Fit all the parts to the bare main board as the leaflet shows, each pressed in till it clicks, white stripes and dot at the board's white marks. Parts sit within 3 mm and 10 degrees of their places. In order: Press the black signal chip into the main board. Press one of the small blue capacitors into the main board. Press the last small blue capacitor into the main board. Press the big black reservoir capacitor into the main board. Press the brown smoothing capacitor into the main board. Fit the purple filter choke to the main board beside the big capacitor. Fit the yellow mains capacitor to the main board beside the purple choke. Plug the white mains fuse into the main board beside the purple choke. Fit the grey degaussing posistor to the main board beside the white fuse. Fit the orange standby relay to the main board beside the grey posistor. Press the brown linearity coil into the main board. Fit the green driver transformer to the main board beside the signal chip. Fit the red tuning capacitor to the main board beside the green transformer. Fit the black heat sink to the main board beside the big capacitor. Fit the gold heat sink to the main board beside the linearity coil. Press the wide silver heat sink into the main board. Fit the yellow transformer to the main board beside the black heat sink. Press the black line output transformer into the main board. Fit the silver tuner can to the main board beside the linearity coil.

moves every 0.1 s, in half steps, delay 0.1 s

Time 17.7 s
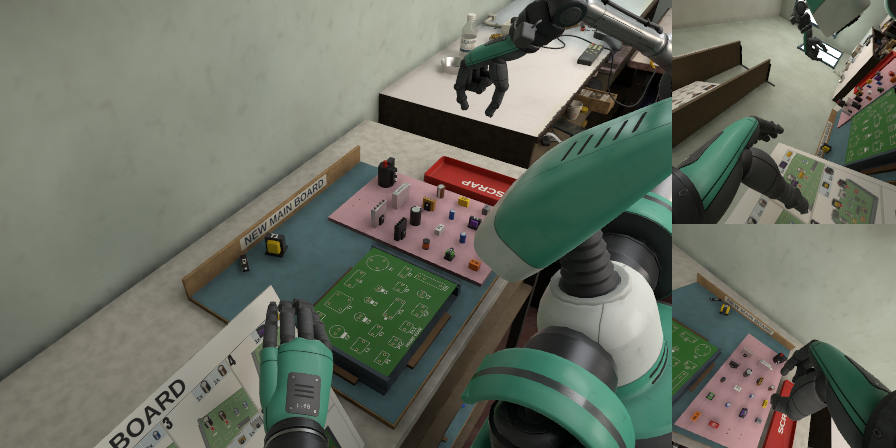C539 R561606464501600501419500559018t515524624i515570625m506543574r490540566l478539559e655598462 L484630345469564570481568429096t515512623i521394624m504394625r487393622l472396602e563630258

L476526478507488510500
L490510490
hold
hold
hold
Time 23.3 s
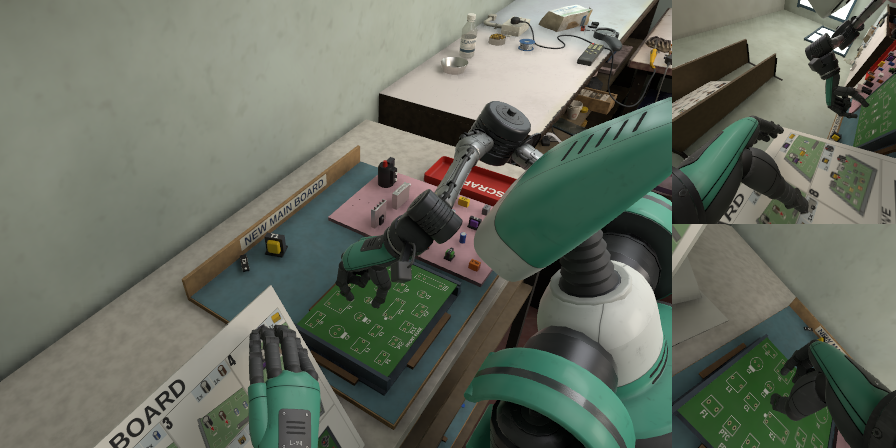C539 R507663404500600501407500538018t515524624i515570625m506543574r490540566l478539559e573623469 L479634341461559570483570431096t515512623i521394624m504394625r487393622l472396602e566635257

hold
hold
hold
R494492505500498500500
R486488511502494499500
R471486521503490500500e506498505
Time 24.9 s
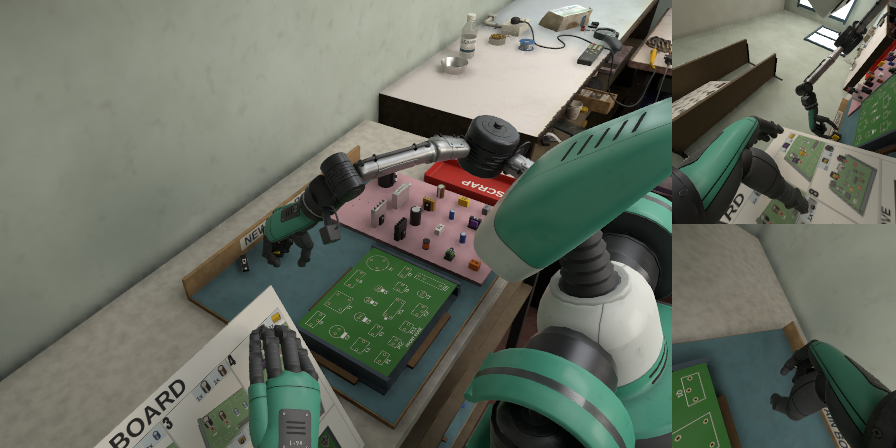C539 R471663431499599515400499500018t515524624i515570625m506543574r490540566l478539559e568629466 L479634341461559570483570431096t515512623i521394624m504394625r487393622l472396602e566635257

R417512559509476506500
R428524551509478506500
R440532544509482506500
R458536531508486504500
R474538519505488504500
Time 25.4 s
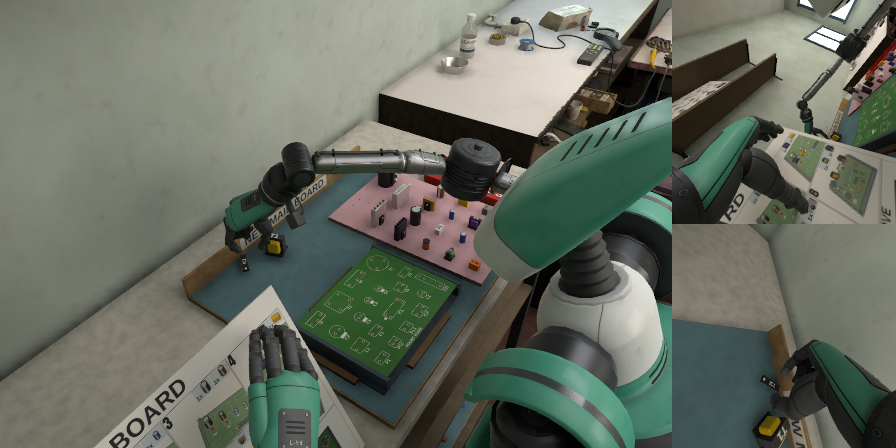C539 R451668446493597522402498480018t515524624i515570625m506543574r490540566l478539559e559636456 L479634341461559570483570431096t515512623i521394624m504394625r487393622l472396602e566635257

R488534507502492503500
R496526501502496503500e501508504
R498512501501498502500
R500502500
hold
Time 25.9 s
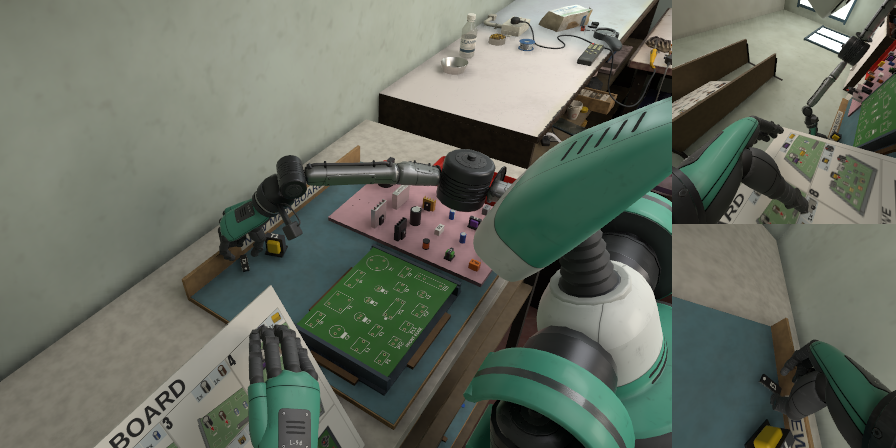C539 R448675448490597524404497474018t515524624i515570625m506543574r490540566l478539559e558639455 L479634341461559570483570431096t515512623i521394624m504394625r487393622l472396602e566635257

hold
hold
R502510499t500502500i500498500
R502522499501500502500t501510498i501490498m500500498r500500498l501500499
R502526499t500503500i500498500m500501500r500500499l501500500
R500520500t501510498i501490498m500500499r500500498l500500499
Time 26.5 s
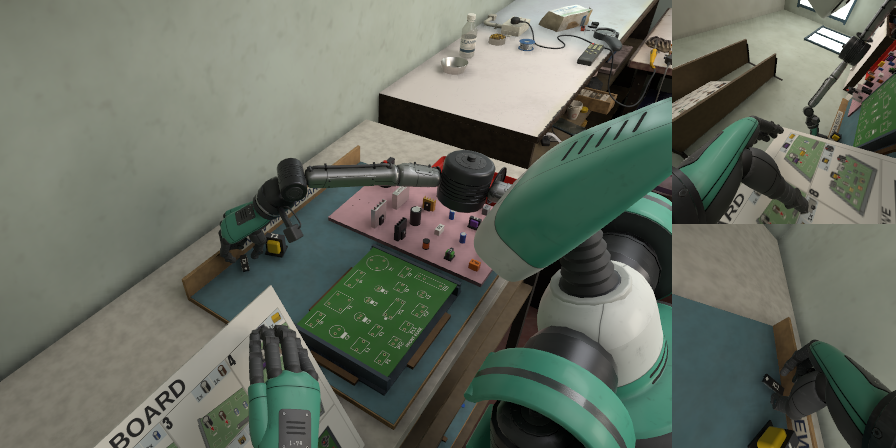C539 R448677448490597524404496473014t515526624i516568625m506543574r490540566l479539559e558640455 L479634341461559570483570431096t515512623i521394624m504394625r487393622l472396602e566635257

R500510500t500496501i499504501m500500501r500500501l500500501
Rm500500501
hold
hold
Rt500503500i500498500
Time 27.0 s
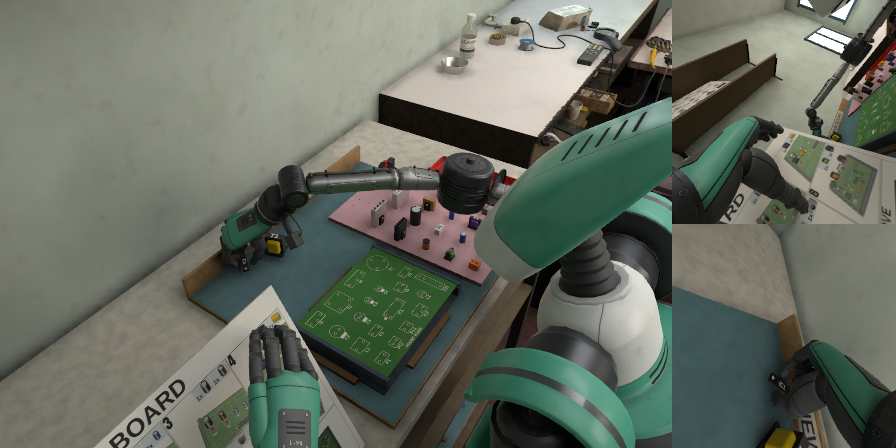C539 R448680448489596524404496473015t515526624i515567625m506544574r490540566l479539560e558642456 L479634341461559570483570431096t515512623i521394624m504394625r487393622l472396602e566635257

Rt500505500i500495500
Rt500505500
Rt500505500i500495500
Rt500504500i500496500
Rt500504499i501495499l500500499
Rt500501500i500498500l501500500
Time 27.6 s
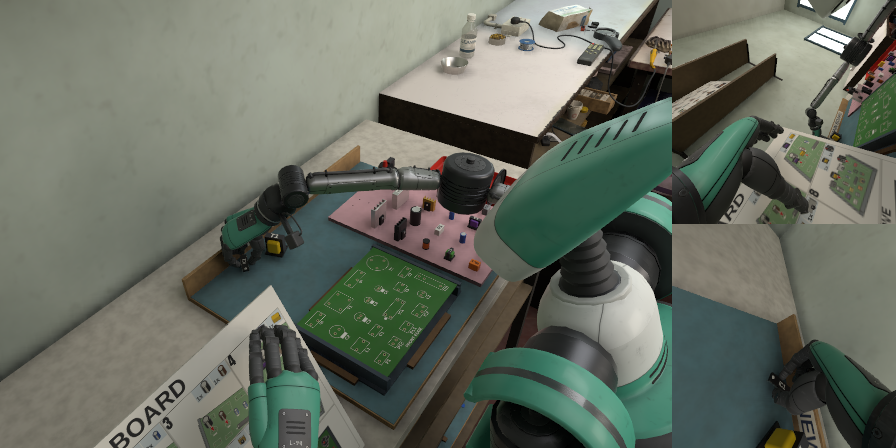C539 R448680448489596524404496473005t515533624i515561626m506544574r490540566l479539560e558642456 L479634341461559570483570431096t515512623i521394624m504394625r487393622l472396602e566635257

Rt500504499i501495499
Rt501510497i502490497m500500497r500500497l500500498
Rt501516495i502484494l500500497
Rt501513496i502488496m500500497r500500497
Rt501511496m500500497r500500497l501500497
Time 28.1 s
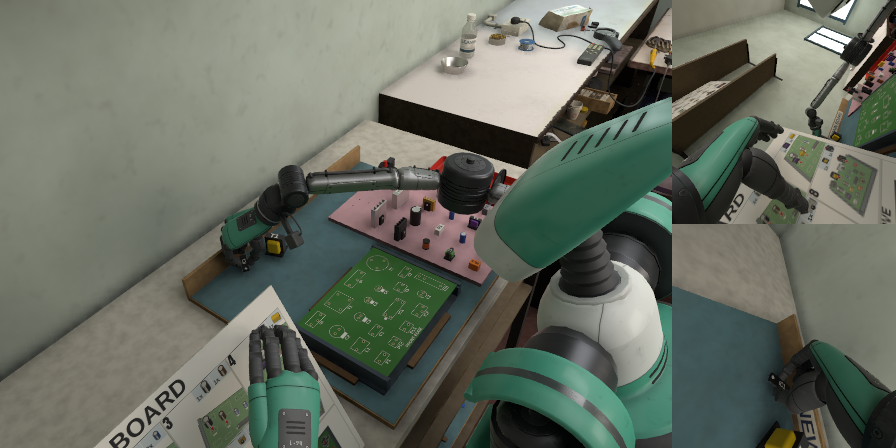C539 R448680448489596524404496473002t515534624i516559625m506544572r490540564l479539558e558642456 L479634341461559570483570431096t515512623i521394624m504394625r487393622l472396602e566635257

Rt501510497i502490497m500500497r500500497
Rt501508497i501492497m500500497l501501498
Rt501507498m500500497r500500497l500500498
Rt501509498i501491497m500500497l500500498
R500492500t502515495i502486495m500500497r500501497l500500498
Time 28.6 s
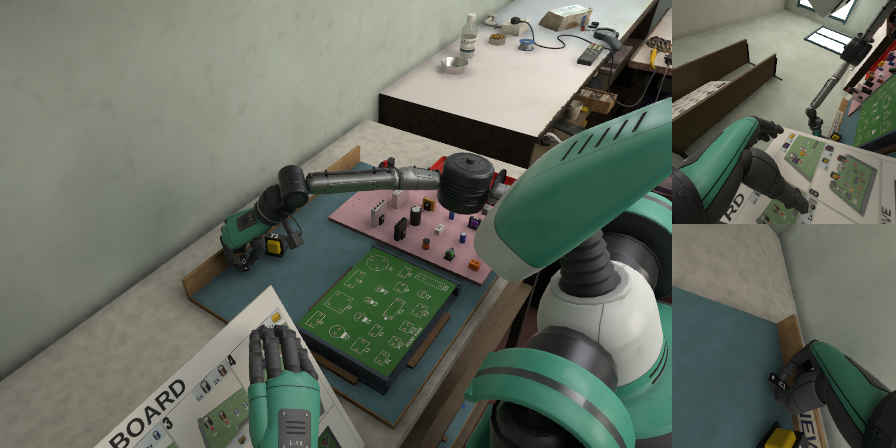C539 R448680448489596524404496473002t515534624i516559625m506544568r490540560l479540554e558642456 L479634341461559570483570431096t515512623i521394624m504394625r487393622l472396602e566635257

R503480500t502517495i502485495m500500497l500501498
R504464499500506500500i502484494m500500497
R508454497500512500500m500501498r499501499
R520446487500518500500i503484494l500501499
R539444479500522500500e522458523
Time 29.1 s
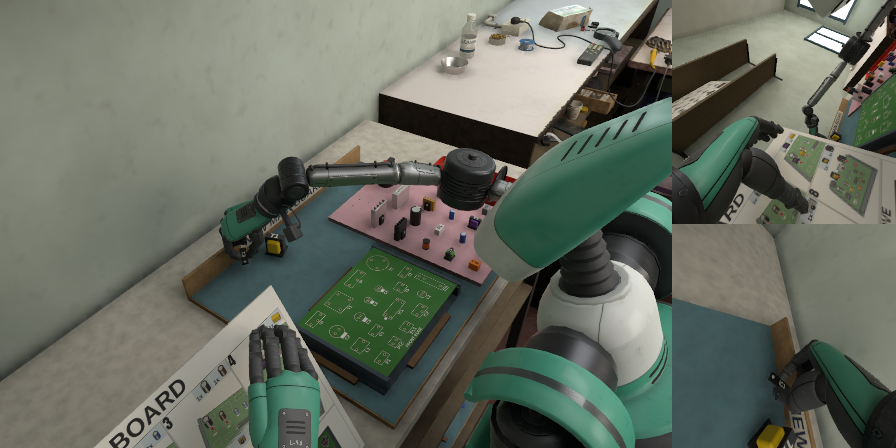C539 R449674448490596525403496477001t515535624i516559625m507544564r490541557l479541552e558639456 L479634341461559570483570431096t515512623i521394624m504394625r487393622l472396602e566635257

R563450468500528500500m500500499r500501499e533452535
R580460461500532500500e537456537
R594474453500534500500e538462534
R599488449499536498500e535466527
R602496450499536498500e529468519
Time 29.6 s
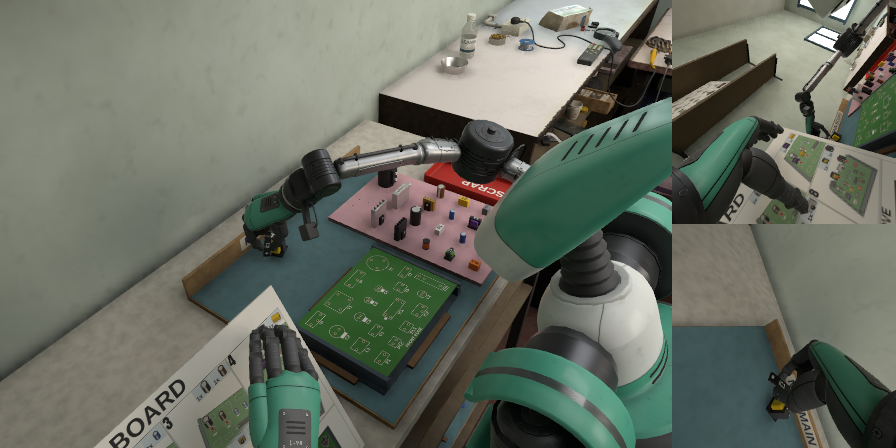C539 R465663439495596526400495502002t515535624i516559625m507545562r490542556l478541551e567628464 L479634341461559570483570431096t515512623i521394624m504394625r487393622l472396602e566635257

R604500448500536497500e519474509
R604500448500536497500e514474502
R602498447500536497500e509470496
R601500448500536497500
R595502450500534497500
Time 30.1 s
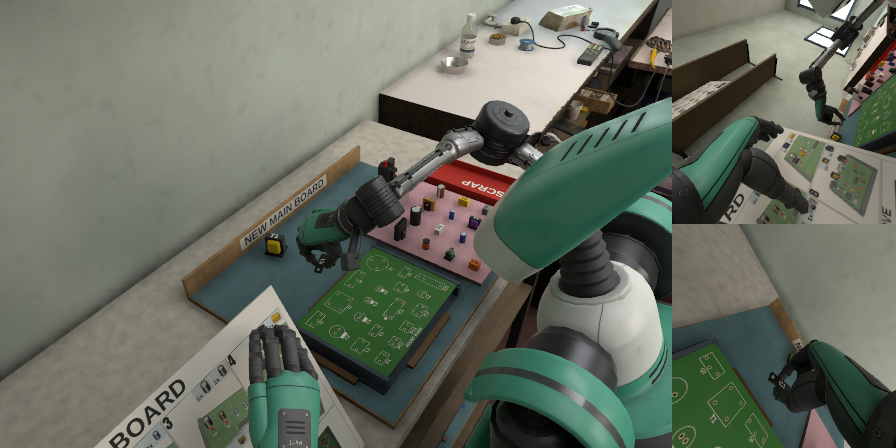C539 R492662426503596526406494534002t515535624i516559625m507545562r490542556l478541551e573621467 L479634341461559570483570431096t515512623i521394624m504394625r487393622l472396602e566635257

R585504457500530497500e502462479
R574504463500526497500e507444470
R563504468500522497500e507448470
R551508475500518497500e501470477
R533510483500512497500e497486485
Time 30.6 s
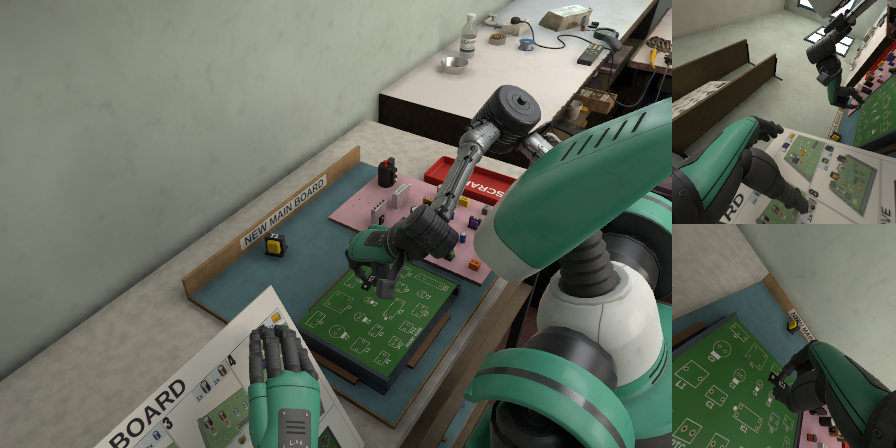C539 R513663416509596525417493556002t515535624i516559625m507545562r490542556l478541551e574611462 L479634341461559570483570431096t515512623i521394624m504394625r487393622l472396602e565635257

R517512490500508497500
R508510494499504498500
hold
R502500499499500498500t503516494r500501499
R500498500
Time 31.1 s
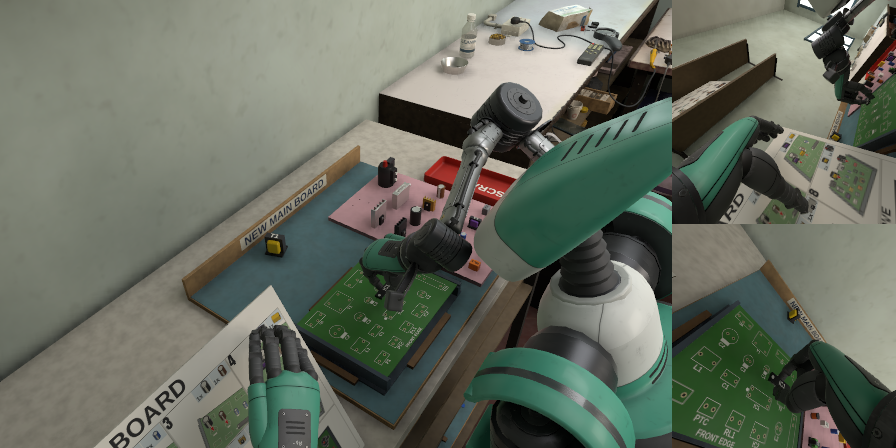C539 R518666413512596524421494561002t515535624i516559625m507545562r490542556l478541551e573609460 L479634341461559570483570431096t515512623i521394624m504394625r487393622l472396602e566635257

hold
R500500500
L500500500
R500502500
Re503488498 Le499496496
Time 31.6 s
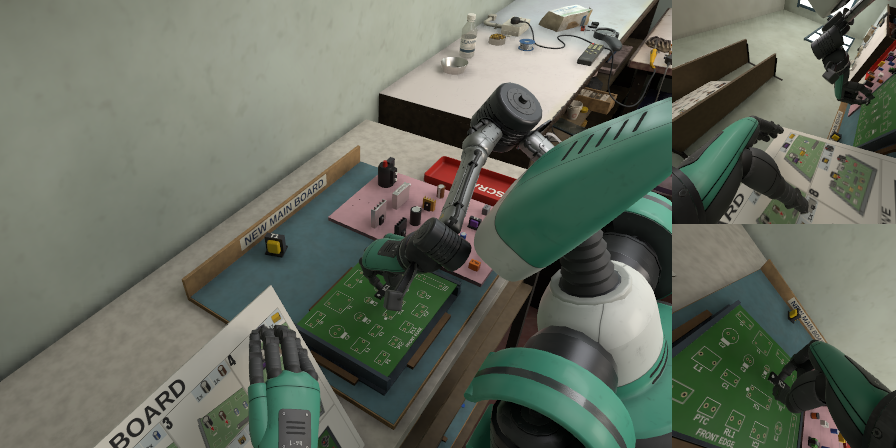C539 R518666413512596524421495561001t516535624i516559625m507545562r490543556l478541551e573609460 L479634341461559570483570431096t515512623i521394624m504394625r487393622l472396602e566635257

Re504482495 L500500500e500490493
R502498499e504478495 L500500500e500482490
Re504480495 Le499478488
Re502476493 Le499474488
R500502500e504472492 Le499470488
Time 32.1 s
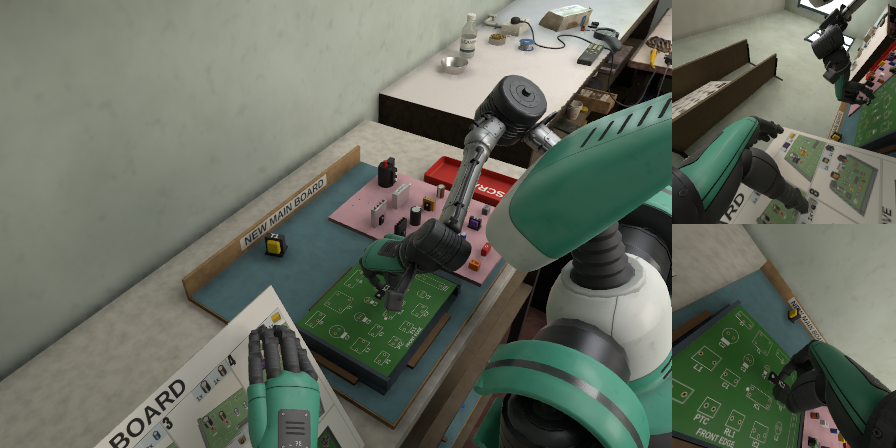C539 R517666413512596524421495561001t516535624i516559625m507545562r490543556l478541551e574605458 L479634341461559571483571431096t515512623i521394624m504394625r487393622l472396602e565632255

Re503472490 Le498468487
Re504468489 L500502500e498468487
Re504468489 Le495468486
R502502499e503470488 Le495466486
Re503468488 Le495464486
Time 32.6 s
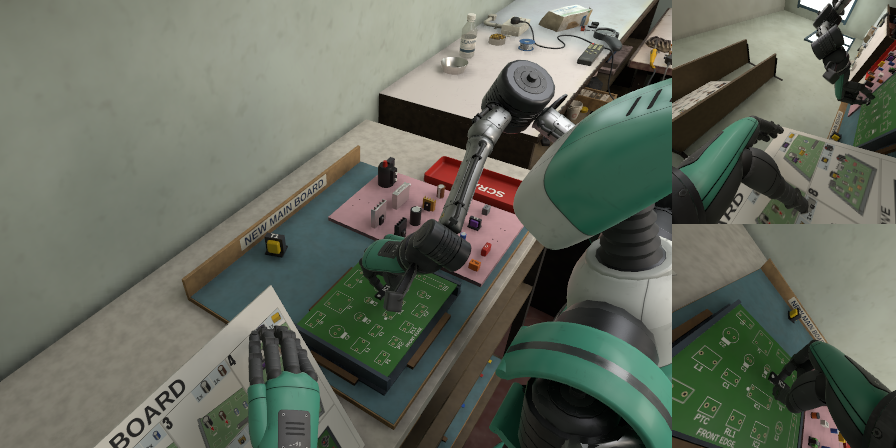C539 R517666413512596524421495561001t516535624i516559625m507545562r490543556l478541551e575598456 L479635341461559571482571431096t515512623i521394624m504394625r487393622l472396602e564624252

R502502499e502468486 Le493464488
Re502470486 Le493464488
Re502468486 Le492464489
Re502470486 Le492464489
Re502468486 L500500500e490464490
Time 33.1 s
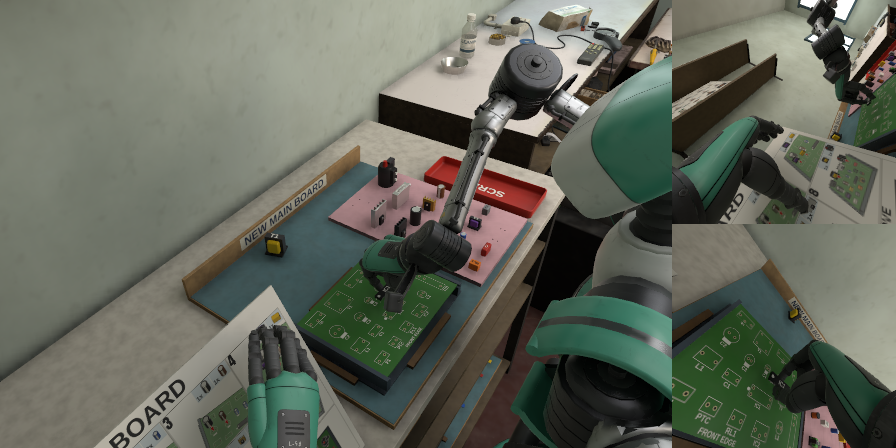C539 R517666413512596524421495561001t516535624i516559625m507545562r490543556l478541551e575590452 L479635341461559571482571432096t515512623i521394624m504394625r487393622l472396602e562615249

R502500499e501470484 Le488464491
Re501470484 Le491466492
Re501472484 Le492468493
Re501478487 L500498500e492472493
Re501476487 Le491470494
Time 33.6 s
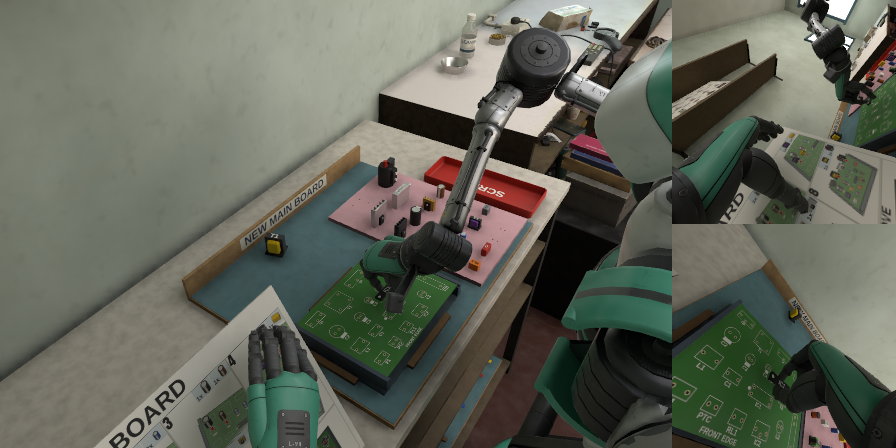C539 R518666413512596524421495561001t516535624i516559625m507545562r490543556l478541551e575582448 L479635341461559571482571431096t515512623i521394624m504394625r487393622l472396602e559607247

Re502474486 Le491470494
R502498499e501474484 Le489468496
Re501476484 L500498500500498500500e490468497
Re501480487 Le492472499
Re500486490 Le492480499
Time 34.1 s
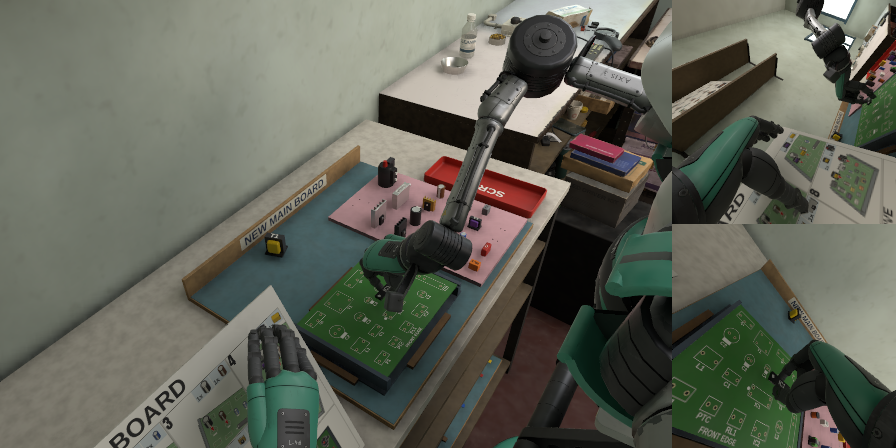C539 R517666413512596524421494561001t517535624i516559625m507545562r490543556l478541551e575576444 L479634341460559571483571431096t515512623i521394624m504394625r487393622l472396602e557599246

Re501490494 Le494486499
Re502488496 Le497486500
hold
R502494499
L500498500
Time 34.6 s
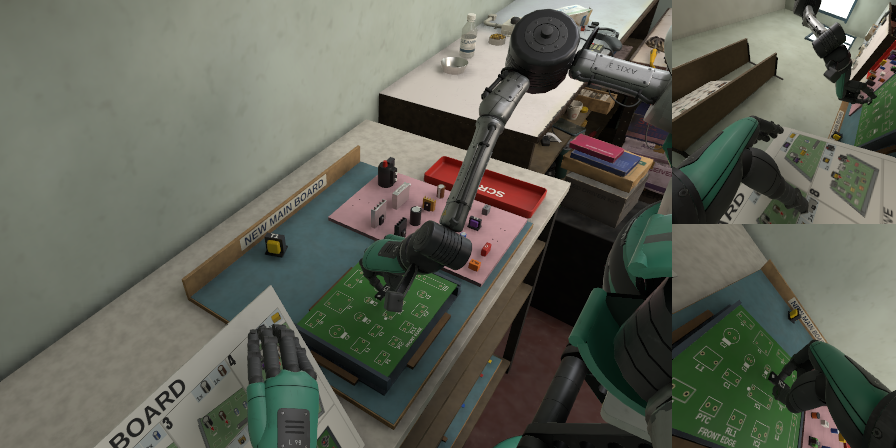C539 R517666413512596524421494561001t517535624i516559625m507545562r490543556l478541551e575573442 L479635341460559570483571431096t515512623i521394624m504394625r487393622l472396602e555595246

R500496500
Rt501515495
hold
hold
R505504496500498500500
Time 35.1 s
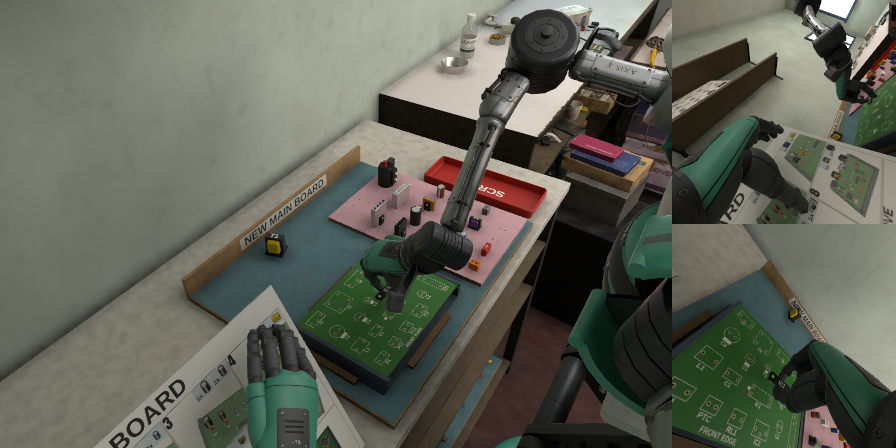C539 R518666413512596524421494561002t516535624i516559625m507545562r490543556l478541551e575573442 L479634341460559570483571431096t515512623i521394624m504394625r487393622l472396602e555595246

R508510494e502514506
R513516491500496500500e503526510
R513518491501496502500e505538516
R514520492501496502500e504534512
R509512496500496500500e503524508
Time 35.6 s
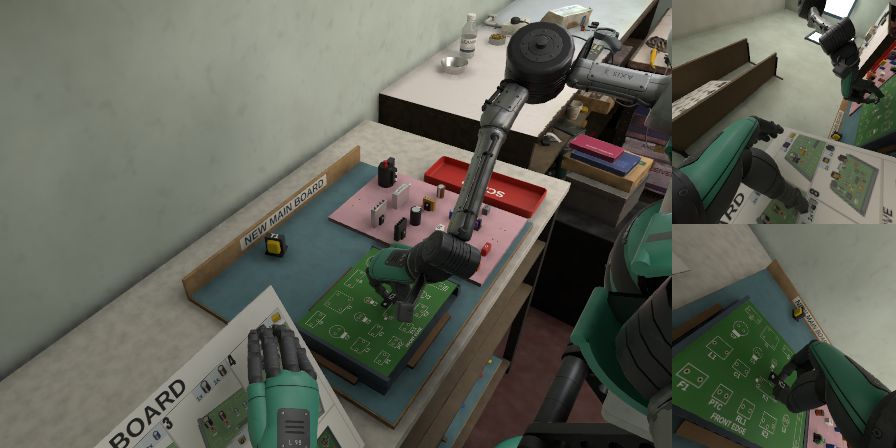C539 R520670411511596525420494559002t516535624i516559625m507545562r490543556l478541551e575578443 L479635341460559570483571431096t515512623i521394624m504394625r487393622l472396602e555595246

R505502496e502510503
R503502498 L502500499
hold
hold
hold
R500502500500502500500e501510504
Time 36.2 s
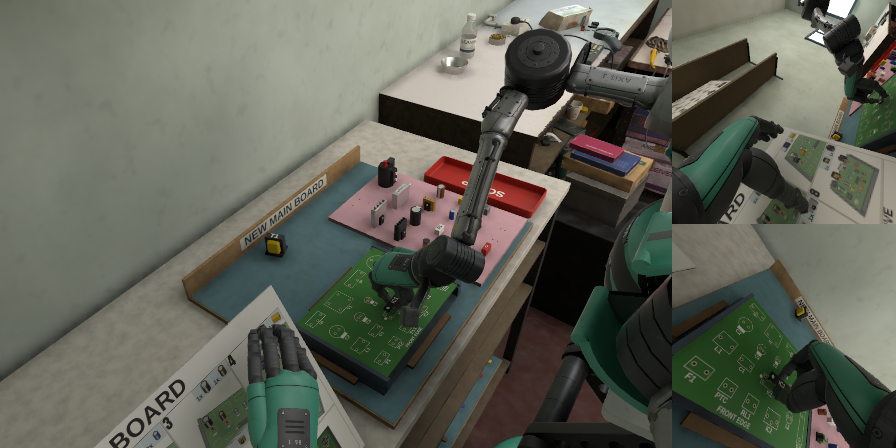C539 R521671411511596525419494558002t516535624i516559625m507545562r490543556l478541551e576581445 L479634341460559570483571431096t515512623i521394624m504394625r487393622l472396602e555595246

R502504499e501518504
R502508499503504500500e501524502
R500504500e502520503
R502506499e502520503
R501506502e505520506
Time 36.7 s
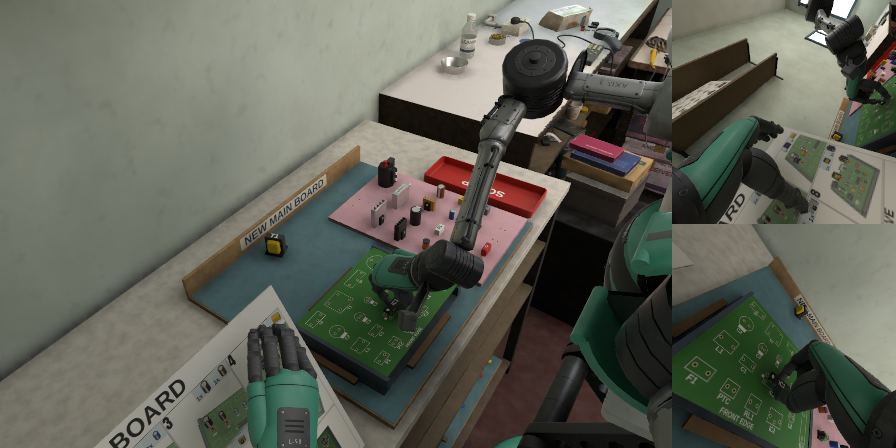C539 R521672410512596526420493560002t516535624i516559625m507545562r490543556l478541551e576585445 L479634341460559570483571431096t515512623i521394624m504394625r487393622l472396602e555595246

R500502500e505518506
R500504500e505518506
Re502514503
hold
hold
